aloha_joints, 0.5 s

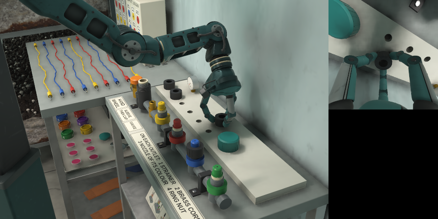R joints 45 40 52 -40 -97 -85, 385 -401 905, 0 0 -100, 79 61 0, 34, tips 0 -25 152, 22 13 152, -22 13 152. Torso joints 766. Base. Camera -560 -566 1468, 82 30 -48, 32 -95 -5
[0.779, 0.694, 0.916, -0.699, -1.690, -1.490, 0.23, 0.000, -0.025, 0.152, 0.022, 0.013, 0.152, -0.022, 0.013, 0.152, 0.766, 0.000, 0.000, 0.000]

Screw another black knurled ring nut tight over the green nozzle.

[0.903, 0.518, 1.390, -0.707, -1.747, -1.884, 0.13, 0.000, -0.012, 0.147, 0.006, 0.003, 0.144, -0.007, 0.004, 0.144, 0.766, 0.000, 0.000, 0.000]
